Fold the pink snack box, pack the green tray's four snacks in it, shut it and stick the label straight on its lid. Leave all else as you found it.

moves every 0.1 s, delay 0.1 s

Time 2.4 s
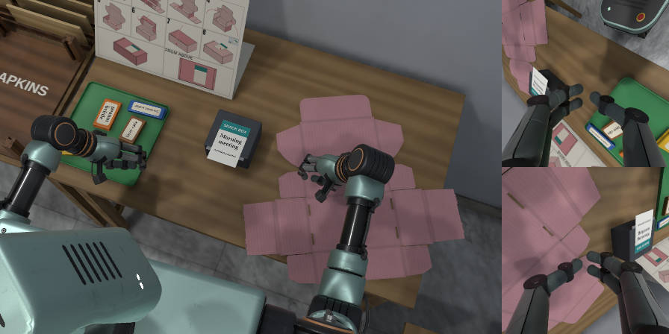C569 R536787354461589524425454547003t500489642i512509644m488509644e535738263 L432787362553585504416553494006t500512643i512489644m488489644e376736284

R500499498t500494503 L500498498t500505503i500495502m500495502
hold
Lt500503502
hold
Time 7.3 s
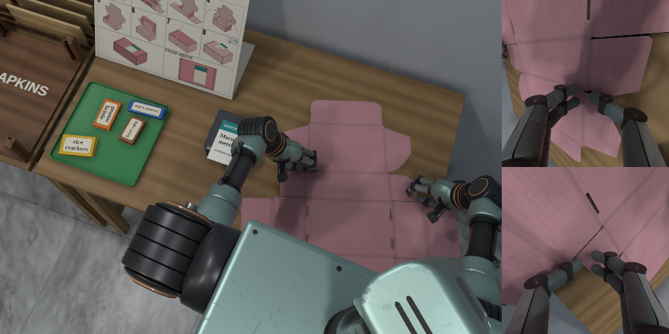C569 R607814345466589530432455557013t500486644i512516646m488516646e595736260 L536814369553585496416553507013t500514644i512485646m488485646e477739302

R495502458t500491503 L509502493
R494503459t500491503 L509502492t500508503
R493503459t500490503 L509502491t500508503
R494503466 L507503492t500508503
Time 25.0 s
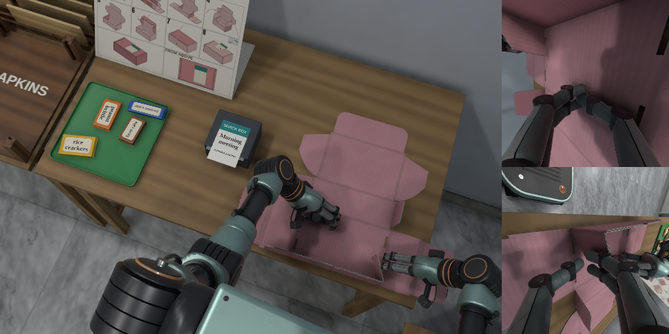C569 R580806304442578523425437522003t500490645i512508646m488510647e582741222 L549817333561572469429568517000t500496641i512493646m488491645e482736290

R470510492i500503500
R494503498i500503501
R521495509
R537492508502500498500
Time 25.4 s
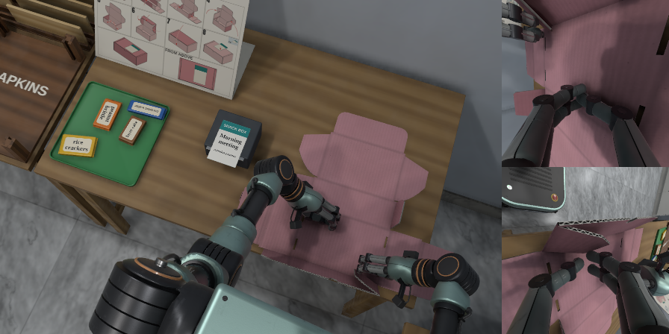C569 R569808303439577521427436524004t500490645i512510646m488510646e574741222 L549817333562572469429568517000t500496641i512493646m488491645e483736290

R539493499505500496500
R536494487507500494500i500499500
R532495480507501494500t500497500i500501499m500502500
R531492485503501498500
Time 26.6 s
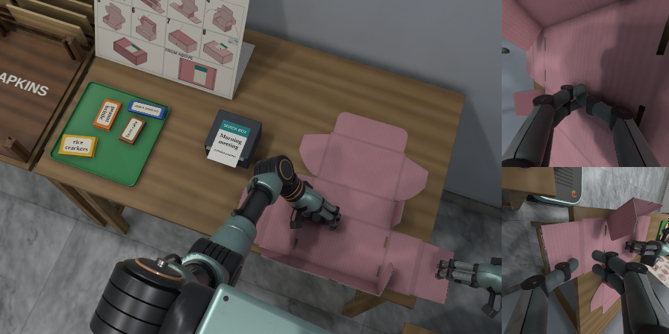C569 R618801298440577522426436523021t500480645i512519646m488518646e611732225 L549817333561572469429568517000t500496641i512493646m488491645e482736290

R516522504
R505517503
hold
hold
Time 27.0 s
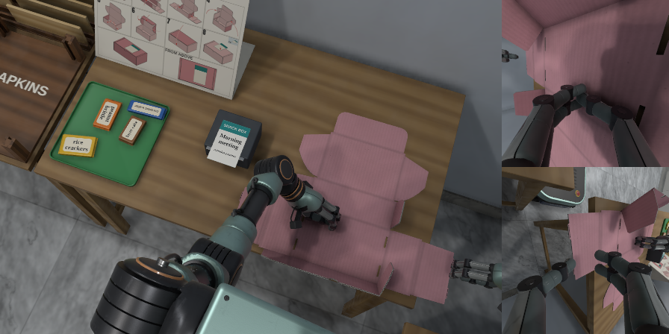C569 R624807298439576521428435524028t500477645i512522647m488521647e613730231 L549817333561572469429568517000t500496641i512493646m488491645e482736290

hold
hold
R498512498502500501500t500497500i500503500m500503500
R494522495504500503500
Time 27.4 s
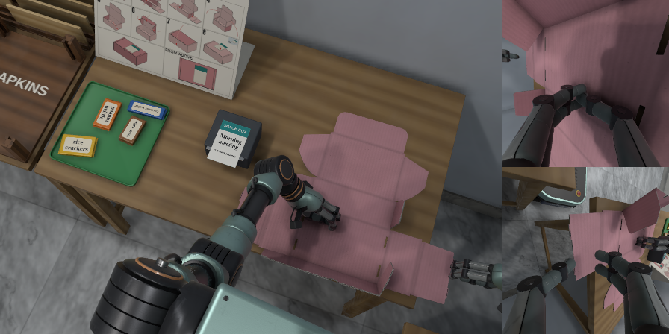C569 R624807298439577521427436524028t500477645i512522647m488522647e613730231 L549817333561572469429568517000t500496641i512493646m488491645e482736290

R493526495505500503500t500498500i500502500
R495523498505500503500
R493516501503500502500
R490509504
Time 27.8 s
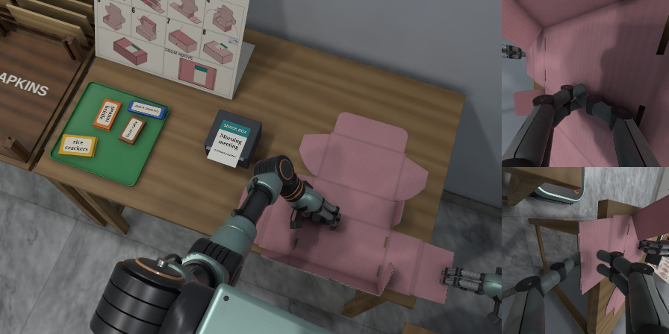C569 R620817295436572526430431519033t500474645i512524647m488525647e613730235 L549817333561572469429568517000t500496641i512493646m488491645e482736290

R489504506
R490500506
R493493505499500500500
R497486505498500501500t500503500i500497500m500497500
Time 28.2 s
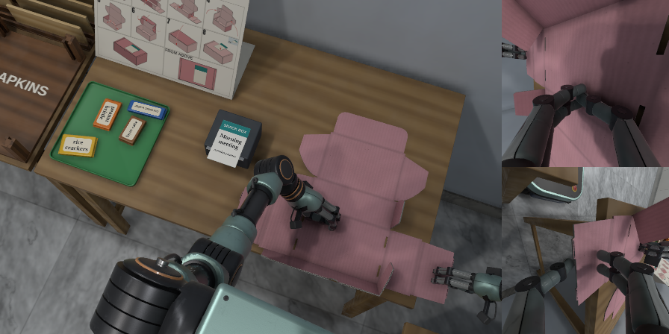C569 R616818297436572527430431519033t500474645i512524647m488525647e610732232 L549817333561572469429568517000t500496641i512493646m488491645e482736290

R501482505497500500500t500506499i500495499m500495499
R501482506497500499500t500514496i500489497m500489497
R500483507497500499500t500521491i500484494m500484494
R498484508497500499500t500524488i500482493m500482493
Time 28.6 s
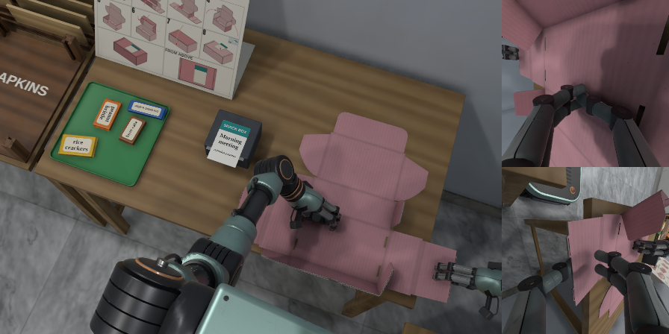C569 R615810299437574524430432521017t500483643i512517645m488517645e609733229 L549817333561572469429568517000t500496641i512493646m488491645e482736290

R495484510497500498500t500512494i500490496m500490496
R493484510496500497500t500485507i500509505m500510505
R491486509t500482508i500512505m500512506
R492488508t500481507i500512505m500512505
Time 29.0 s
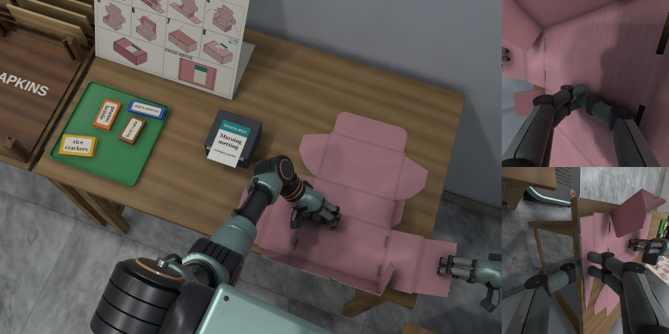C569 R614804301439576521428435524003t500491640i512511643m488511643e607734227 L549817333562572469429568517000t500496641i512493646m488491645e483736290

R501490503t500489503i500504501m500504501
R512493498t500496501i500499499m500499499
R522499495t500501500i500498499
R526505494t500504500
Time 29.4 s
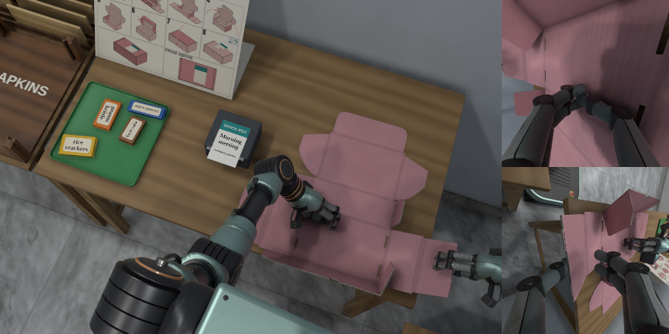C569 R613799301439577520427436525033t500471648i512520647m488520647e608734226 L549817333562572469429568517000t500496641i512493646m488491645e483736290

R524511495t500505499
R518517496t500506498
R510523499t500506498
R504524501
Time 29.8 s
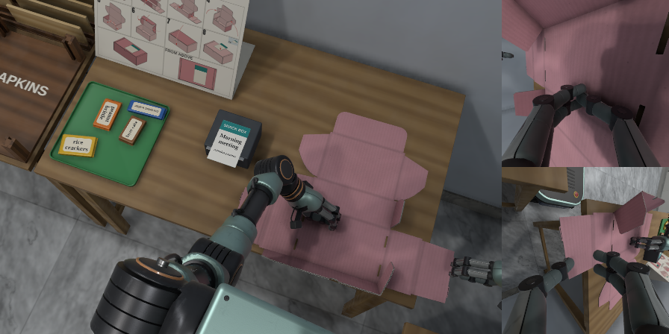C569 R623803298439576520428436524027t500476647i512519647m488519646e613731229 L549817333562572469429568517000t500496641i512493646m488491645e482736290

R501516503
R501506502
hold
hold
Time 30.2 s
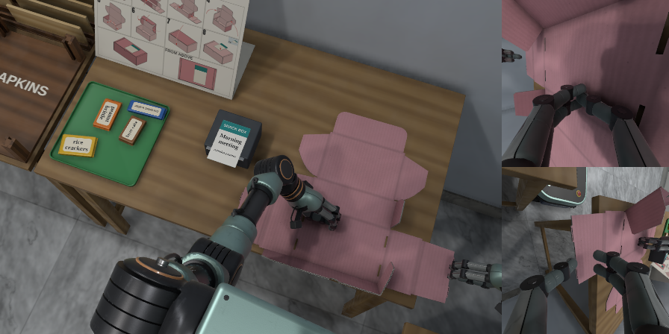C569 R623809298439577520427436524023t500480646i512519647m488519646e613730233 L549817333562572469429568517000t500496641i512493646m488491645e482736290

hold
R500508503t500503500i500497500m500497500
R500514504t500507498i500495499m500495499
R499513504500499500500t500503500i500497500m500497500
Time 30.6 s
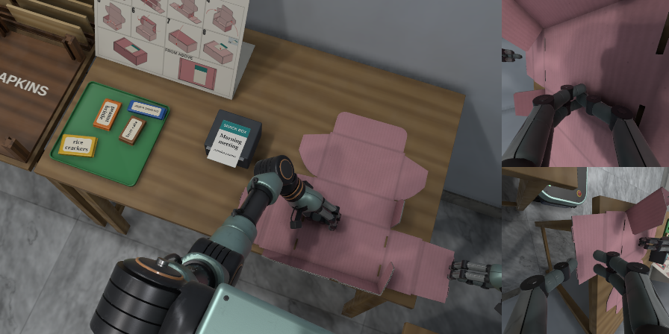C569 R623811298439577520427436524020t500481646i512518647m488518646e613729235 L549817333562572469429568517000t500496641i512493646m488491645e483736290

R498509504t500508497i500494498m500494498
R496506503t500499501i500500501m500500501
R495502504i500501501m500501501
R495501504i500502501
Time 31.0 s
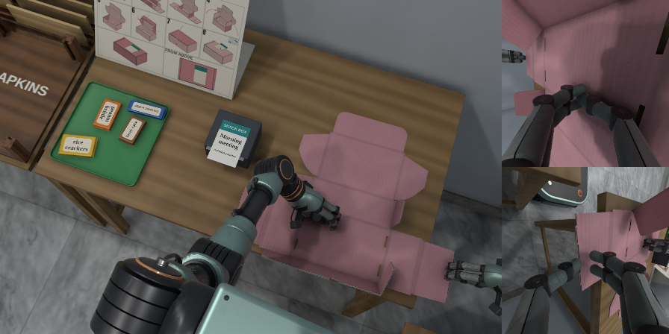C569 R622814299439577520427436524010t500487644i512514646m488514646e613729237 L549817333562572469429568517000t500496641i512493646m488491645e482736290

R496499504t500498500
R496495503t500499500
R496490503
R496486503
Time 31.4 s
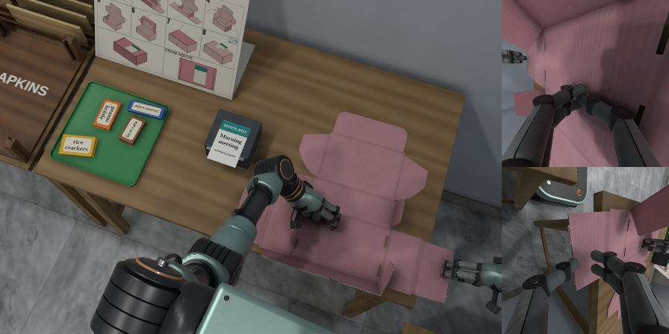C569 R620812300439577520427436524018t500481646i512516647m488516647e611731234 L549817333562572469429568517000t500496641i512493646m488491645e482736290

R494483504t500503499
R491482504
R488482505t500506498
R485483506t500508498
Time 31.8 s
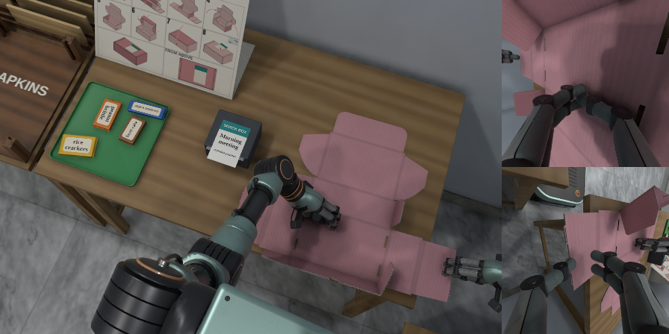C569 R618805300440578520426437524022t500477647i512516647m488516647e609733229 L549817333561573469429568517000t500496641i512493646m488491645e482736290

R484485507t500509498
R485488507t500510498
R489491505t500507498i500502500m500502500
R504497500
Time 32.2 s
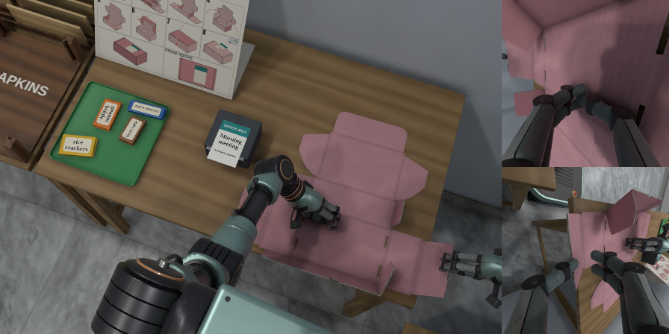C569 R614798302440578520426437524014t500485645i512516647m488516647e607734226 L549817333562572469429568517000t500496641i512493646m488491645e482736290

R520503496t500497500i500503500m500503500
R529513494t500494501
R526522495
R516527497
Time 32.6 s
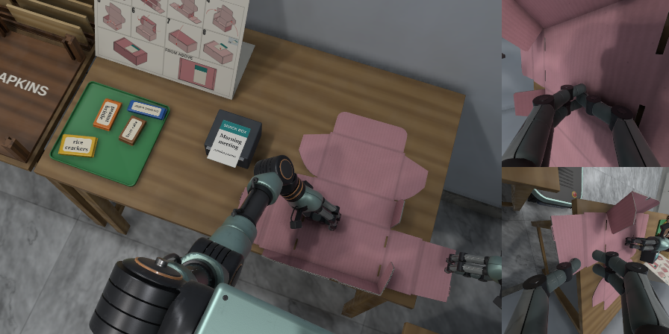C569 R621801299439577520427436524019t500482645i512519647m488519647e613731229 L549817333561573469429568517000t500496641i512493646m488491645e482736290

R506526500
R500517502
hold
hold
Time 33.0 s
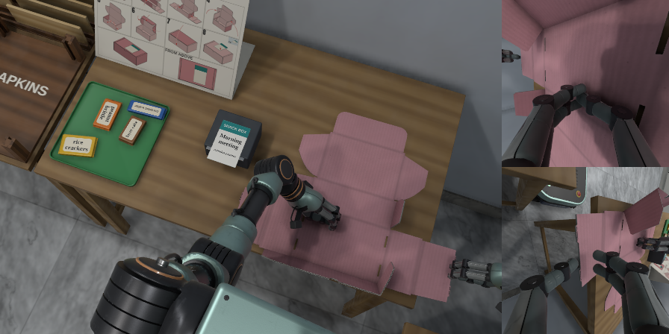C569 R623809299439576520427435524021t500481645i512519647m488519647e613730233 L549817333562572469429568517000t500496641i512493646m488491645e482736290

hold
hold
R500508502
R498515503
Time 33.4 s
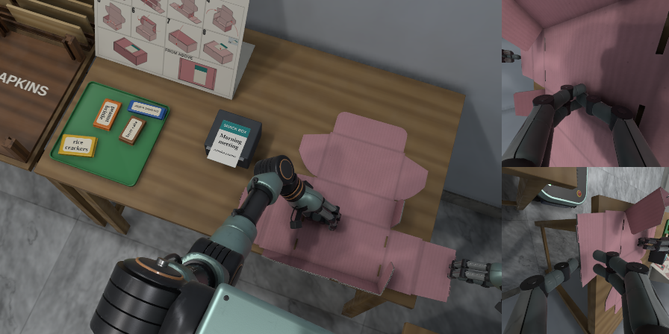C569 R623809299439577520427436524021t500481645i512519647m488519647e613730233 L549817333562572469429568517000t500496641i512493646m488491645e483736290

R494512504499500501500
R491506506500500502500
R484501507501501503500
R478499509501501504500
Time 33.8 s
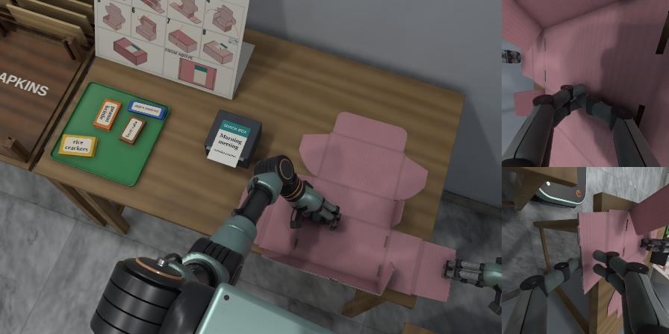C569 R620813300438575520428434523021t500481645i512519647m488519647e611730236 L549817333562572469429568517000t500496641i512493646m488491645e482736290

R474496510500500504500
R474491511
R475485510499500498500
R476478509498500493500
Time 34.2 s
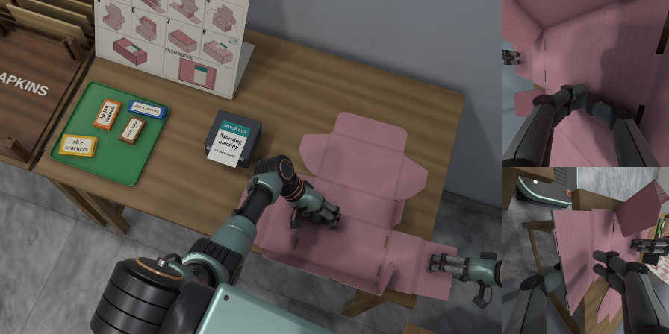C569 R609810304435573521431432523022t500480645i512519647m488519647e605734232 L549817333562572469429568517000t500496641i512493646m488491645e482736290

R475474509497499490500
R474473510496499488500
R472474512495500486500t500501500
R472474512495500484500
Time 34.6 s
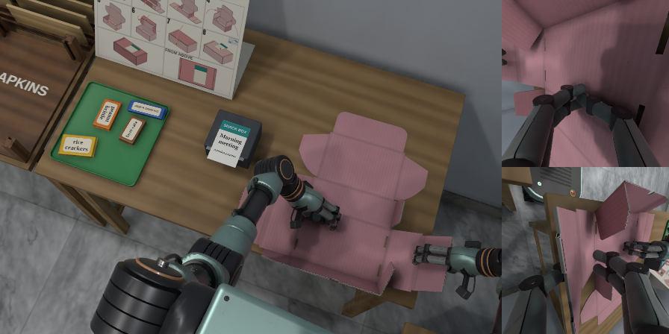C569 R599799307448583517421445526023t500479645i512519647m488519647e592739228 L549817333562572469429568517000t500496641i512493646m488491645e483736290

R482472509496500489500t500502500
R498471504498500497500t500501500i500499500m500499500
R519478497501500505500t500508497i500494498m500494498
R537489491503500510500t500517493i500487495m500487495
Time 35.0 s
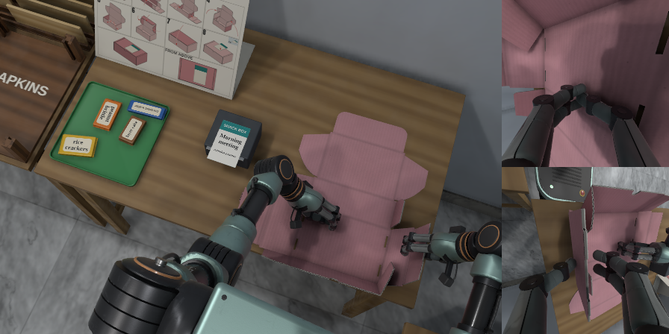C569 R594787309458590514415456528023t500479646i512519647m488519647e588739228 L549817333562572469429568517000t500496641i512493646m488491645e483736290

R549497487503500512500t500524489i500482493m500482493
R552500487503500511500t500517492i500487495m500487495
R535501492502500507500t500490505i500508504m500508504
R513501498
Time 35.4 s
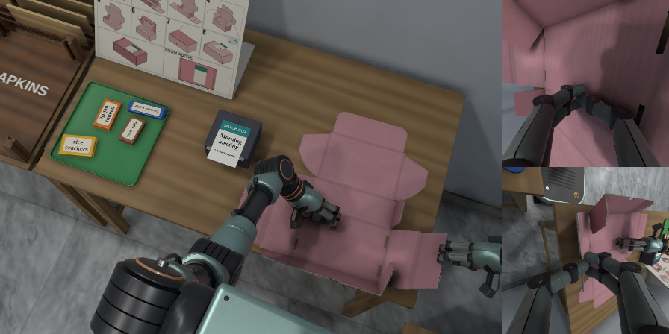C569 R610785303446583518422443526000t500497638i512505642m488505642e605735223 L549817333561572469429568517000t500496641i512493646m488491645e482736290

R501501502t500487506i500510504m500510504
hold
R497501504499500500500t500503500i500496500m500496500
R481503512496500502500t500504500m500495500
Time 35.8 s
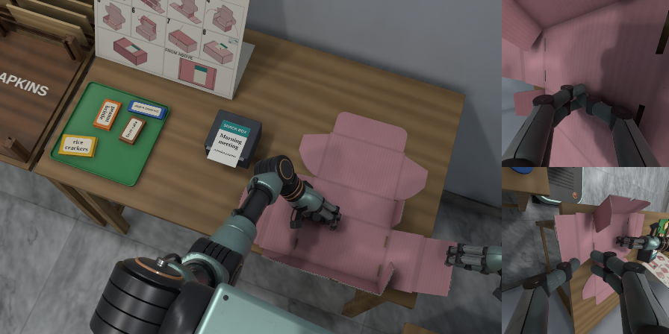C569 R613785302445581518423442526015t500483645i512515647m488515647e608734223 L549817333562572469429568517000t500496641i512493646m488491645e483736290

R465505521493500503500t500504500i500495500m500495500 L500513497
R460512523492500502500t500504500i500495500m500495500 L500498497498499503500
R463518519494500501500t500504500i500495500m500495500 L499480498499498503500
R464523515495500501500t500504500i500495500m500495500 L491465497501498502500t500505502i500503499m500505499
